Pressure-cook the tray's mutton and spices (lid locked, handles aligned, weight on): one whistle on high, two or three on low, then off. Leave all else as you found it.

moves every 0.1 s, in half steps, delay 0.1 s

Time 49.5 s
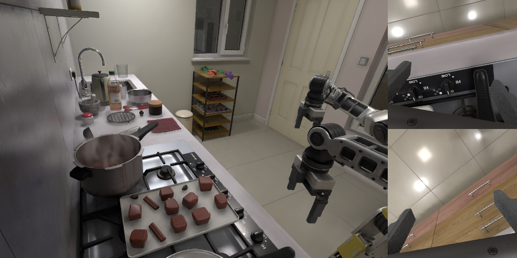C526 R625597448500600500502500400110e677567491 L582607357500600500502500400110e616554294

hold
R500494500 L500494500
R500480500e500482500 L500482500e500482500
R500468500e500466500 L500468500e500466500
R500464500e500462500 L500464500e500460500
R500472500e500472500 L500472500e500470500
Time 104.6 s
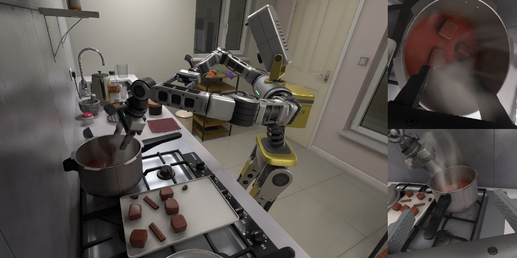C526 R480561477441527424421500561110e542537584 L444590398456590507450469581061e539550384

L595514420497514484496e569510449
L594526423494516483500
L588540426491518479500
L587554428491522475500
L585562431491524475500
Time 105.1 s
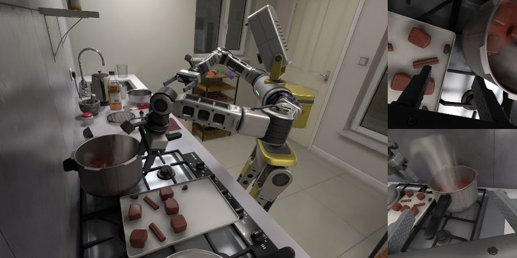C526 R480561477441527424421499561110e543537584 L471597374473596507460483590057e558555368

L583562431491522475500
L583562431490522473500
L580558434493522475500
L561544450494516481500
L540528467496512489500
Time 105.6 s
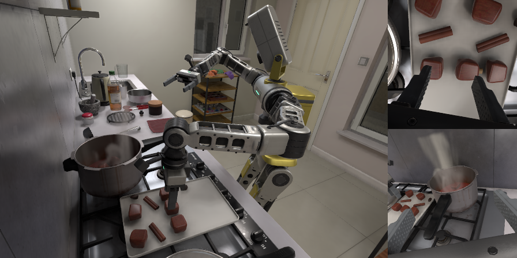C526 R480561477441527424421499561110e543537584 L493613356496600502477497597057e567561364

L521514483496506493500
hold
L498500500500500500500
hold
L498502500500500500504
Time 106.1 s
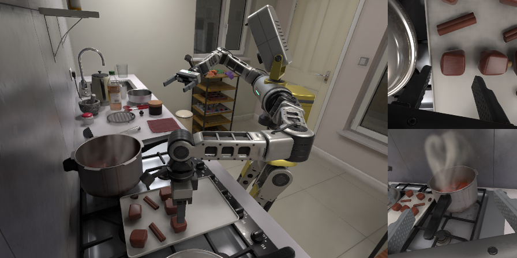C526 R480561477441527424421499561110e543537584 L497616352500600500481500598057e568561364

L498518502500496500500
L500534502500494502500
L500546500500494502500
L500550500
L498546500
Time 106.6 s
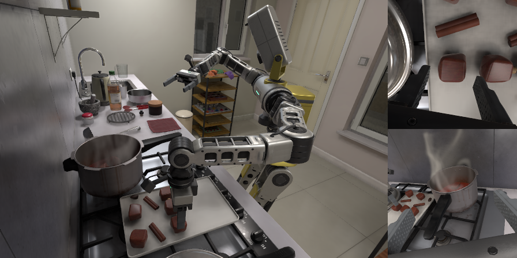C526 R480561477441527424421499561110e543537584 L497624353500600500478500597061e568563364

L500536500500500500497
L500520500
L500506500500500500497
hold
L500500500500500500497
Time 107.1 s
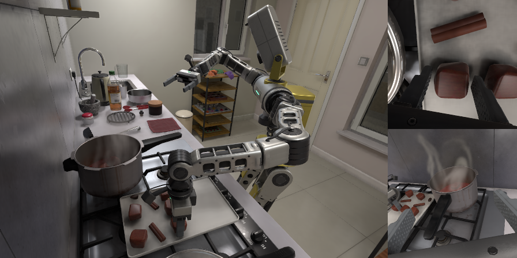C526 R480561477441527424421499561110e543537584 L496630353500600500478500597055e567564364

hold
L500500500500500500497
hold
L500500500500500500497
hold
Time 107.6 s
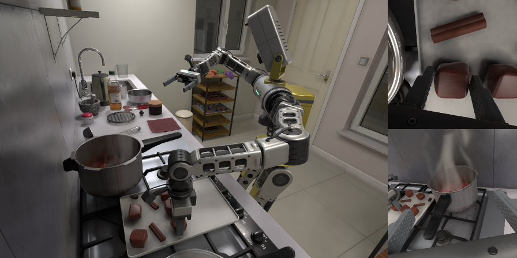C526 R480561477441527424421499561110e543537584 L496630353500600500478500597046e567564364

L500500500500500500497
hold
hold
hold
L500480500
